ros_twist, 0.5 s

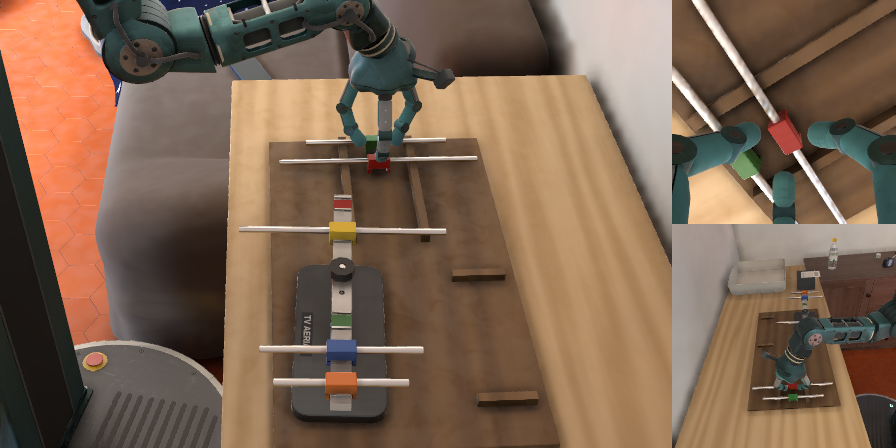R 461 178 57, 4 -15 -99, -71 -70 8, 42, tips 0 -29 152, 26 15 152, -25 15 152. Camera 596 -924 916, -13 72 -68, 98 20 2

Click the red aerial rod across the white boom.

twist: {linear: {x: 0.000, y: 0.001, z: -0.040}, angular: {x: 0.00, y: 0.00, z: 0.00}}
gripper: {position: 0.042}
thumb: {thumb_x: 0.000, thumb_y: 0.000, thumb_z: 0.000}
index: {index_x: 0.000, index_y: 0.000, index_z: 0.000}
middle: {middle_x: 0.000, middle_y: 0.000, middle_z: 0.000}
